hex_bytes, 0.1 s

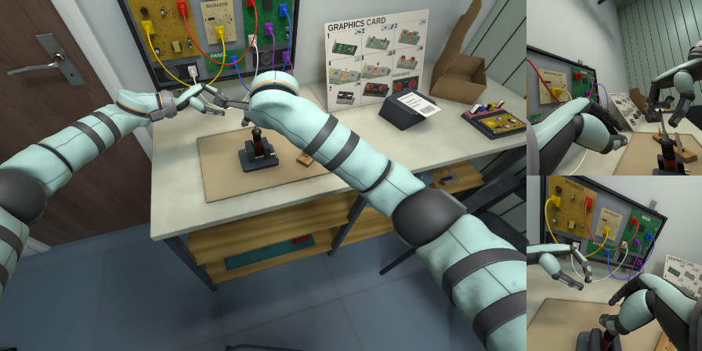R -48 353 444, -41 88 23, 24 -14 96, 9, tips 13 24 104, 13 55 106, 5 37 62. L -113 363 496, 82 57 -7, -43 53 -73, 7, tips 13 -30 105, 18 -49 106, 4 -49 106. Camera 515, -2 79 61, 100 2 0

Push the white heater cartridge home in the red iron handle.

7ED7FD824800800800E2B800800800800800800800800800800800800800800800EAC800800800800800800800800800
